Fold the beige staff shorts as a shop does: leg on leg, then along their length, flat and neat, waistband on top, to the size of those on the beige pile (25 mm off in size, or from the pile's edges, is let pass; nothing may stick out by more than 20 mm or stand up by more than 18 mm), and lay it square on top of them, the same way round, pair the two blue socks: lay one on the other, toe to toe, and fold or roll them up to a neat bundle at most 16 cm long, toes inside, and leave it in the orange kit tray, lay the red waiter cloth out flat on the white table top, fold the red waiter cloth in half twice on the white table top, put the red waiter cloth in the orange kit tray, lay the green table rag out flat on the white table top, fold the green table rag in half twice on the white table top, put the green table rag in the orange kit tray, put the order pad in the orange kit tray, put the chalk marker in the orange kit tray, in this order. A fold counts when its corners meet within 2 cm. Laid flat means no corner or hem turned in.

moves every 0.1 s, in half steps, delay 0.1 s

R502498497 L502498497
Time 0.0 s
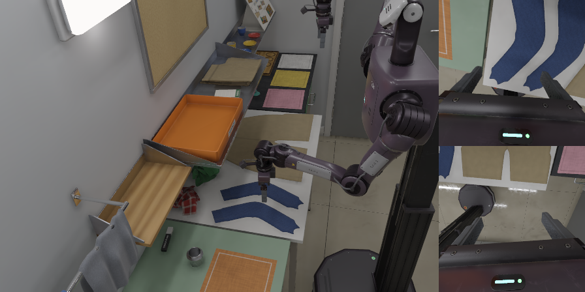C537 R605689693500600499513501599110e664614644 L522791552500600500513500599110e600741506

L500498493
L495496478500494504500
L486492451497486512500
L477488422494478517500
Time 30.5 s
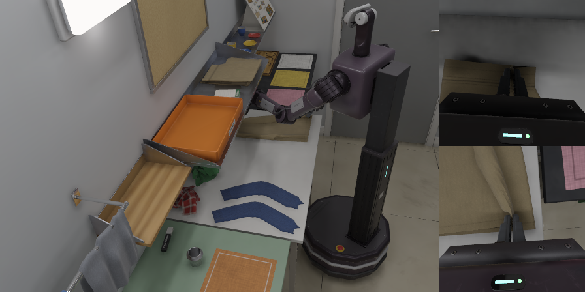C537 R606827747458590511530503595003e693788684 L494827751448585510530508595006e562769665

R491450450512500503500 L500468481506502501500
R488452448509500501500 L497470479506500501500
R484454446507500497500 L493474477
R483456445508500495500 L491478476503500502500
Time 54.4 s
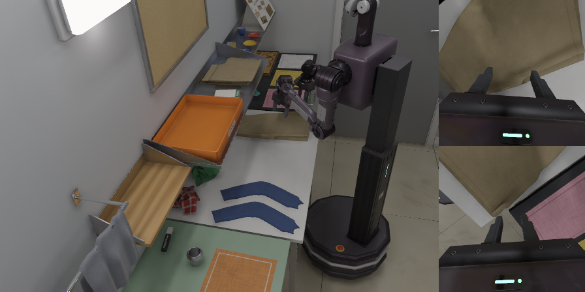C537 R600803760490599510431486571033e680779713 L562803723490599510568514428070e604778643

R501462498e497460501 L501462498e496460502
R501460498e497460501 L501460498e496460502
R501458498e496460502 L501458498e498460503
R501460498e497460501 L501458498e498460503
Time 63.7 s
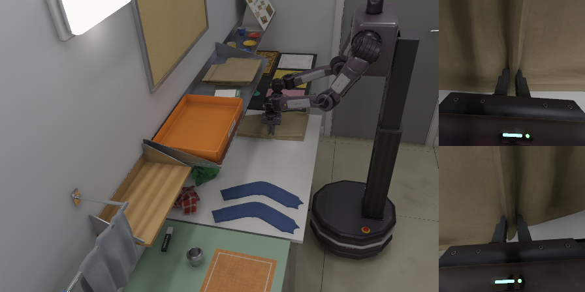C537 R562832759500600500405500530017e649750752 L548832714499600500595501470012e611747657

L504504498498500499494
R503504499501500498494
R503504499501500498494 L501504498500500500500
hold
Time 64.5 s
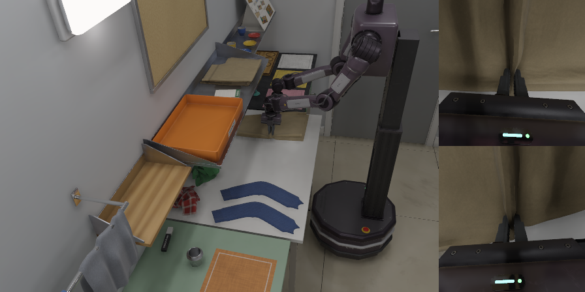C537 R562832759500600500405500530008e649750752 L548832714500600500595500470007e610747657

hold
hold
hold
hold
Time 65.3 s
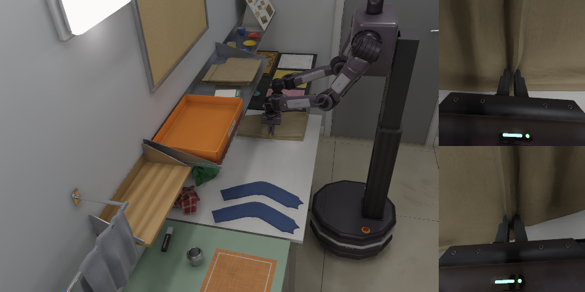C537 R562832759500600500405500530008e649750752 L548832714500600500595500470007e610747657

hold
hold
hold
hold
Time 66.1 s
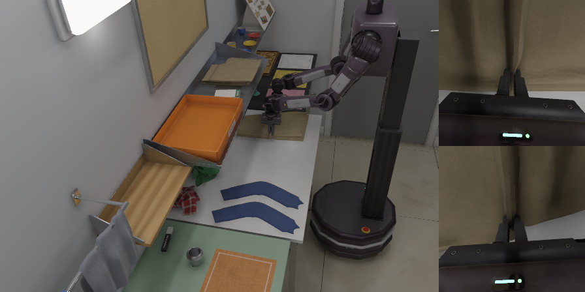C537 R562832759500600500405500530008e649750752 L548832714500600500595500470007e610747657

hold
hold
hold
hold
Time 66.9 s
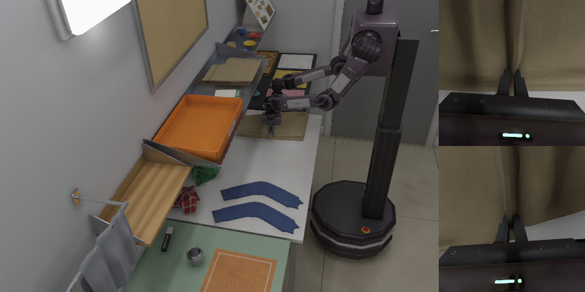C537 R562832759500600500405500530008e649750752 L548832714500600500595500470007e610747657

hold
hold
hold
hold
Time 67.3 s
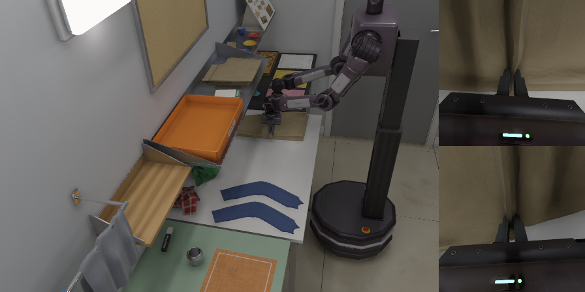C537 R562832759500600500405500530008e649750752 L548832714500600500595500470007e610747657

hold
hold
hold
hold
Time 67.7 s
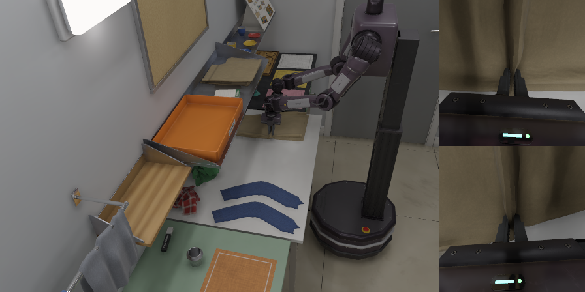C537 R562832759500600500405500530008e649750752 L548832714500600500595500470007e610747657

hold
hold
hold
hold
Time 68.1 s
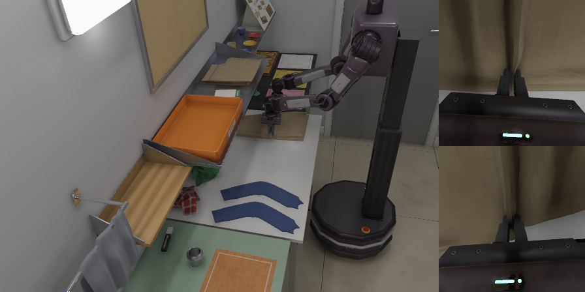C537 R562832759500600500405500530008e649750752 L548832714500600500595500470007e610747657

hold
hold
hold
hold
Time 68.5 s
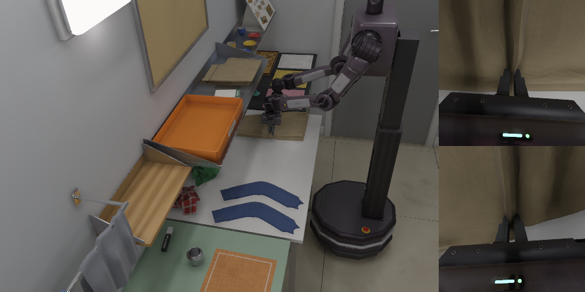C537 R562832759500600500405500530008e649750752 L548832714500600500595500470007e610747657

hold
hold
hold
hold
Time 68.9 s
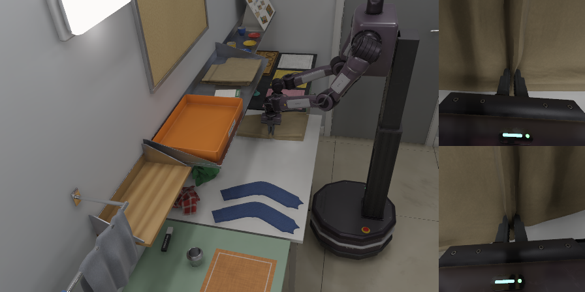C537 R562832759500600500405500530008e649750752 L548832714500600500595500470007e610747657

R503496502 L504496498
R504486500 L504486498
R504480500501500503500 L504480498501500503500
R504476500 L504478498
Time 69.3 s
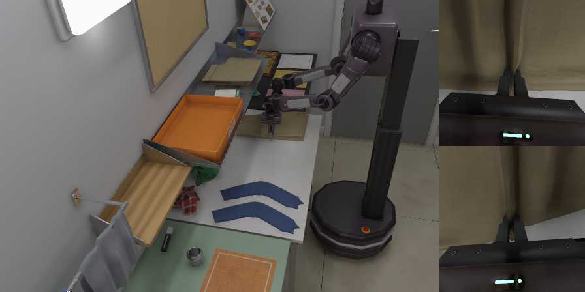C537 R562831759500600500405500530008e650751752 L548831714500600500595500470007e611747657

R506476499 L505478496
R506474499501500503500 L504476498501500503500
R506466499503500507500 L506464499503500507500
R508454498504500509500 L508452498503500511500
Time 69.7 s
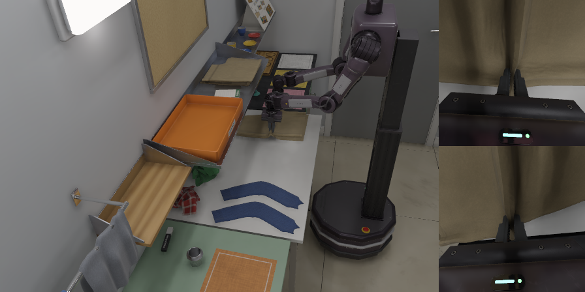C537 R563826759498600500405498530008e653752752 L548826713498600500595502470007e614749655

R511446497504500512500 L512446496504500512500
R512446496503500514500 L513446494504500512500
R512446496503500514500 L512446496503500514500
R509450496504500512500 L509450496503500514500
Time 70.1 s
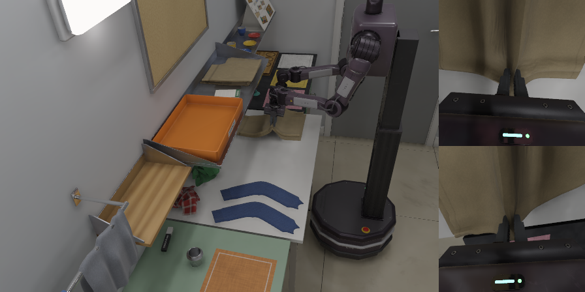C537 R565815759489599503405489530008e661754752 L550815713489599504595511470007e620752649

R506470499503500507500 L506470499
R503490499
hold
hold
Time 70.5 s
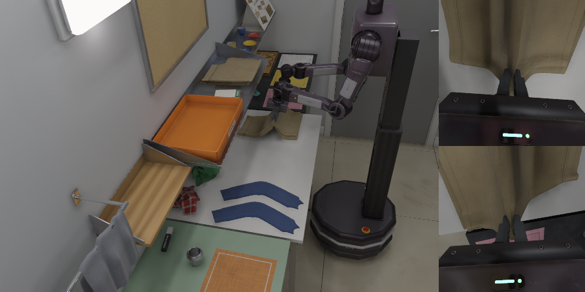C537 R566808758484599505406483530008e666755753 L552808713483598505594518470007e623753646

hold
hold
hold
hold
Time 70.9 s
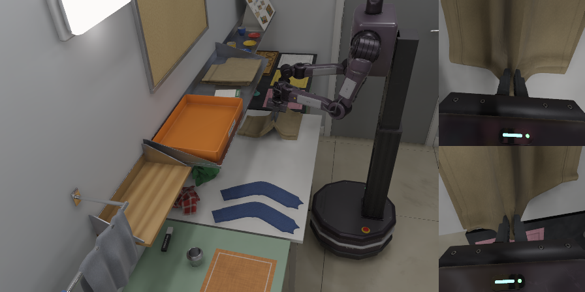C537 R566808758484599505406483530008e666755753 L551808713483598505594517470007e623753646

L501498498
R504484498502500504500 L502484497502500504500
R509460496504500509500 L508460495504500509500
R513444494503500514500 L514444492503500514500
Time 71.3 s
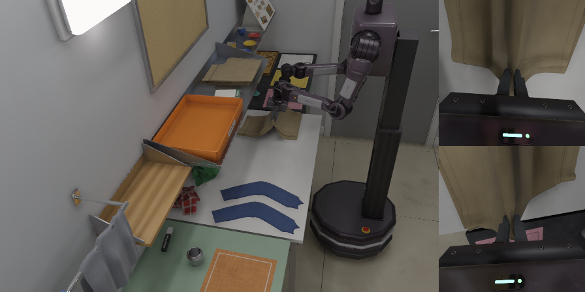C537 R566806758482598506406481530008e666755753 L551806713482598506594519471007e623753645

R514438492505500515500 L514436492504500517500
R513438494505500515500 L511438493505500515500
R510440495505500515500 L510440495505500515500
R508438495505500515500 L509438494504500517500
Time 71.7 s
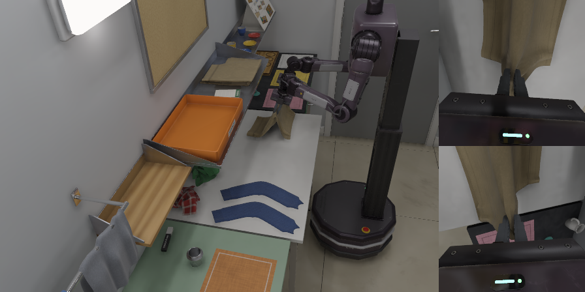C537 R569792757471595509409469529008e673755756 L554792711471595509591531471007e627754639

R506432494506500520500 L506430494506500520500
R507426493507500523500 L505426491507500523500
R508426491509500524500 L505426491507500523500
R507426493509500524500 L505426491507500523500
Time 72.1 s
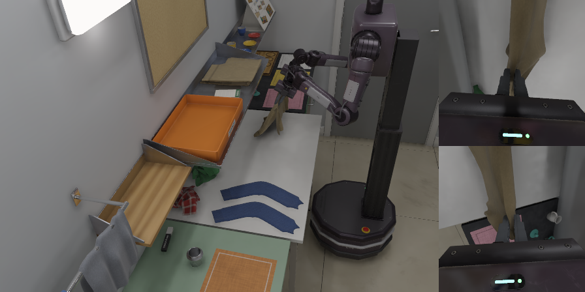C537 R570777756456589514415454527008e679754764 L555777710456589513585546473007e626753631

R504426493507500523500 L504426493509500524500
R504426493507500523500 L504426493509500524500
R504424493509500524500e484460587 L505426491507500523500
R504428493507498523500e476456581 L505428491505500522500
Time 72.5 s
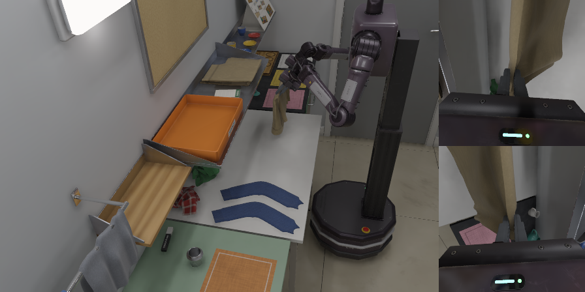C537 R570761754441579519425438524008e679749780 L556761708441578519575562477007e618748620

R501434494505498519500e472462560 L501432494506500520500
R500436496505500515500e470466545 L499434494506500518500
R499436494505500515500e469466539 L497436493505500515500
R500436493507500516500e469468535 L499436494505500515500
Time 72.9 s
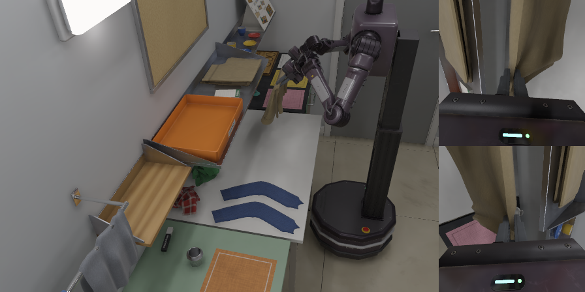C537 R570746753431569522434427521008e674739795 L556746707430568522565573479007e610743614

R500436493507500516500e469470530 L500436493504500517500
R499434494504500517500 L500434493506500518500
R500436493504500517500 L500434493506500518500
R500436493504500517500 L498436492504500517500
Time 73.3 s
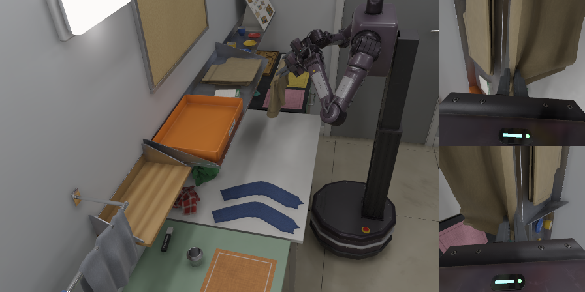C537 R570732752423559524444419518008e667732803 L555732706423559525556581482007e606740613

R500436493505500515500 L498436492504500517500
R499436494505500515500 L499434494505500515500e477484502
R494434494505500515500 L494434494505498515500e480490509
R493436496504500512500 L493434496505498515500e484498518
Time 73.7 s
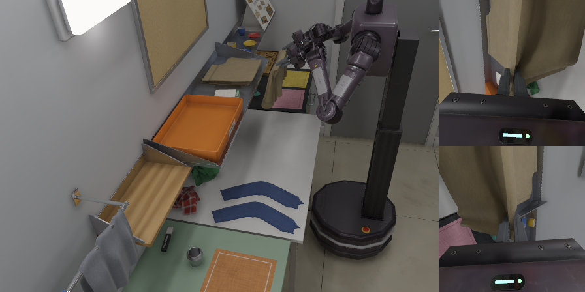C537 R569718751417549526453413515008e661726806 L554718705417549526547587485007e601737613

R493436496504500512500 L493434496503500514500e486498519
R493436496504502512500 L493434496503500514500e486498519
R494434494503500514500 L494434494504500512500e483496520
R493434496503500514500 L494436494504500512500e482496522
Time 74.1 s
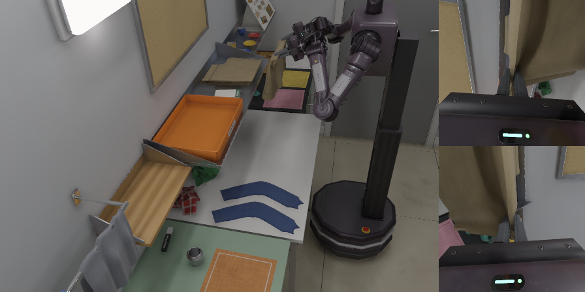C537 R566704750413541527461409512008e654725805 L552704704412540527538592488007e598737618

R495436497506500513500 L493434496505500515500
R495436497506500513500 L493434496505500515500
R493434496503500514500 L494434494503500514500
R487436499503500511500 L488436497504500512500
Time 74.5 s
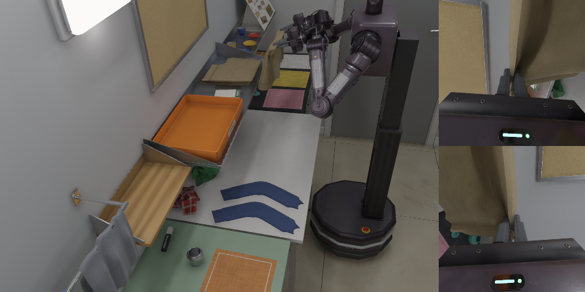C537 R565690749409531528470405509007e646723803 L550690704409531529529595491007e595736624

R473438502504500509500 L473436502504498509500
R465438504502500508500 L463438503502498508500
R461438506503502507500 L460438504502500508500
R461438506503502507500 L460438504503500507500
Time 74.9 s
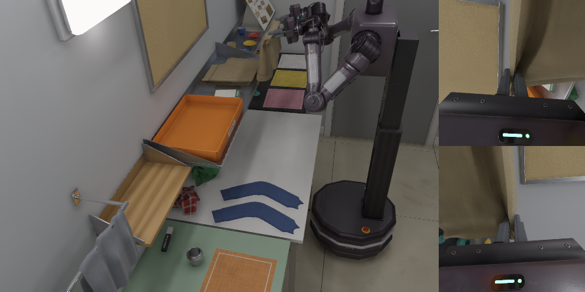C537 R558677750408525529476403508007e637723797 L543677704407525529523597492007e590734633

R462436505502500508500 L462436505503500507500
R475450503 L475450503503500507500
R492476502 L491474499
L502492497501500503500
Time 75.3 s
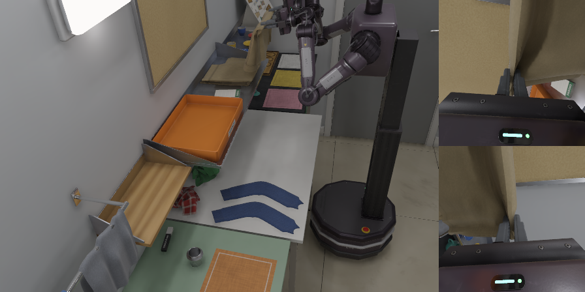C537 R550666751407522529479402507007e628720791 L536666706407521529520598494007e586730642

hold
L506498499
hold
hold
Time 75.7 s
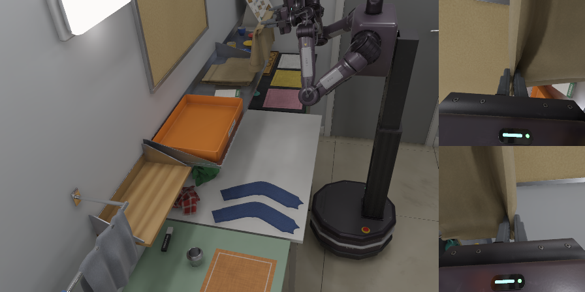C537 R550666751407521529480402507007e628720790 L536666705407521529520598494007e586730642

hold
hold
hold
hold
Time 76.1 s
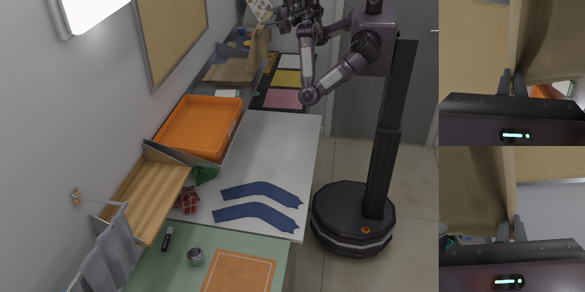C537 R550666751407521529480402507007e628720790 L536666705407521529520598494007e585730642

hold
hold
hold
hold
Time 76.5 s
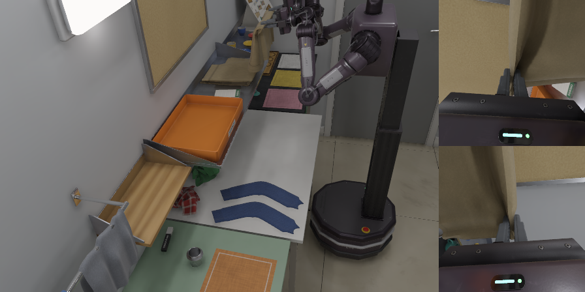C537 R550666751407521529480402507007e628720791 L536666705407521529520598494007e585730642

hold
hold
hold
hold
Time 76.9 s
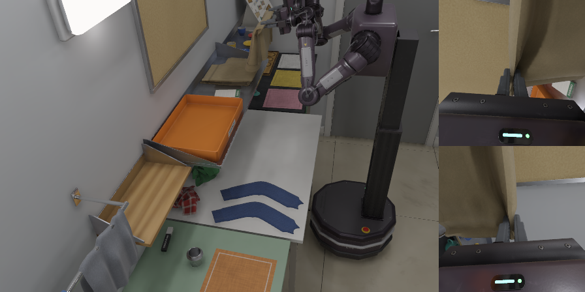C537 R550666751407521529480402507007e628720791 L536666705407521529520598494007e585730642

hold
hold
hold
hold
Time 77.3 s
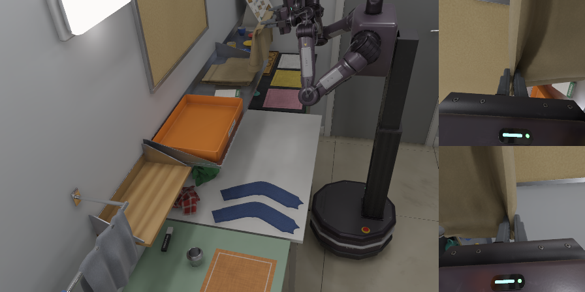C537 R550666751407521529480402507007e628720791 L536666705407521529520598494007e585730642

hold
hold
hold
hold
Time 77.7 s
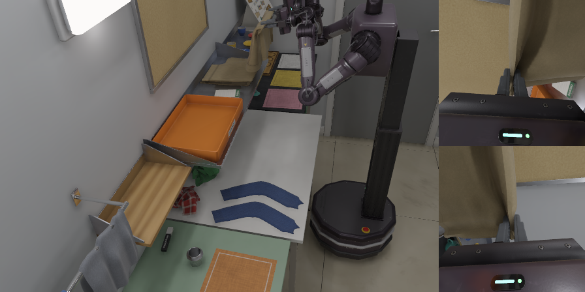C537 R550666751407521529480402507007e628720791 L536666705407521529520598494007e585730642

hold
hold
hold
hold
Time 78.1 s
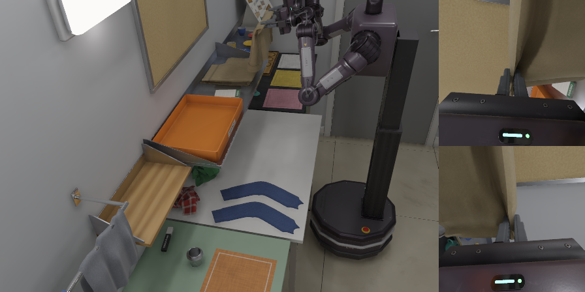C537 R550666751407521529480402507007e628720791 L536666705407521529520598494007e585730642

hold
hold
hold
hold
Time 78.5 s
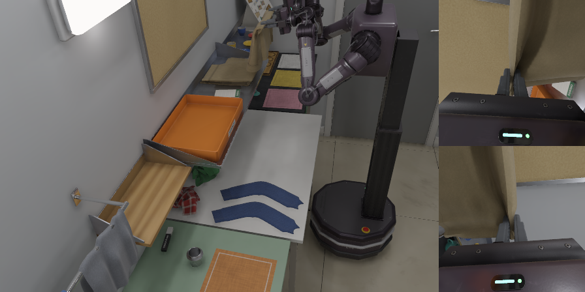C537 R550666751407521529480402507007e628720791 L536666705407521529520598494007e585730642

hold
hold
hold
hold
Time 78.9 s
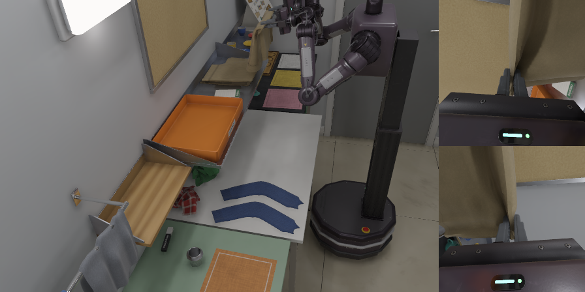C537 R550666751407521529480402507007e628720791 L536666705407521529520598494007e585730642

hold
hold
hold
hold
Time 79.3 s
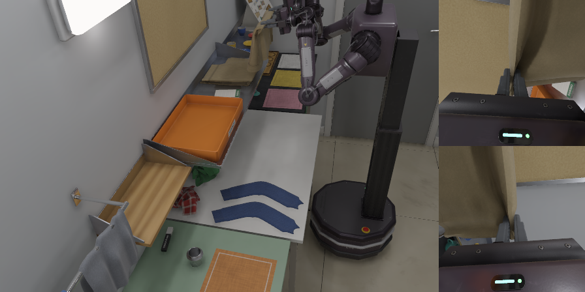C537 R550666751407521529480402507007e628720791 L536666705407521529520598494007e585730642

hold
hold
R500498500 L498498499
R494498501 L494498501
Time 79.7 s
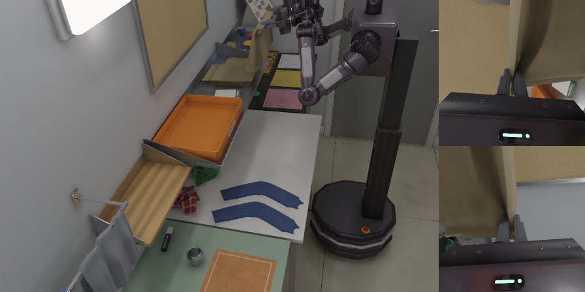C537 R550666751407521529480402507007e628720791 L536666705407521529520598494007e585730642

R486498503 L486498503
R480498506 L478498505
R470500510 L469498509
R462502512 L462500512
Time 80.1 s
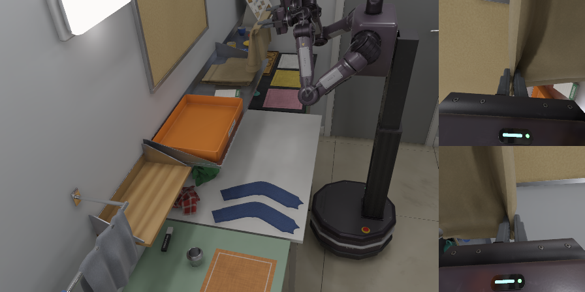C537 R546666752407521529480402507007e627720790 L531666707407521529520598494007e585729642

R453502515 L454502514
R446502518 L446504516
R441504520 L440504517
R436506519 L437506518
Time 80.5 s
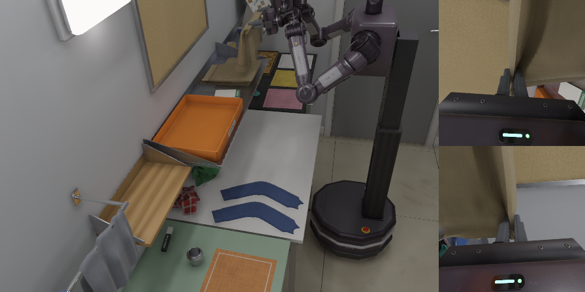C537 R534667756407522529479402507007e626720788 L520667711407521529520598494007e582726640

R436508519 L436506519
R438508520 L436508519
R437508522 L436508519
R435508521e483490485 L436508519
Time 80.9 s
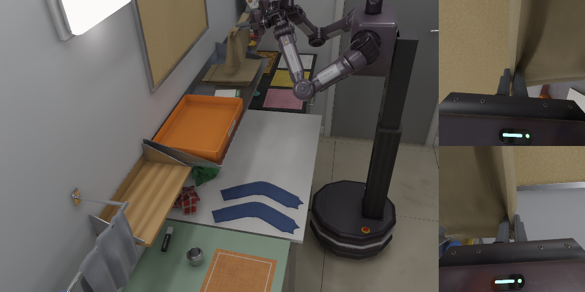C537 R519670761407522529479402507007e623719786 L504670715407521529520598494007e578720637

R435510521e483490482 L436510519
R436510519 L435510518
R437510522 L435510518
R437510522 L438510520
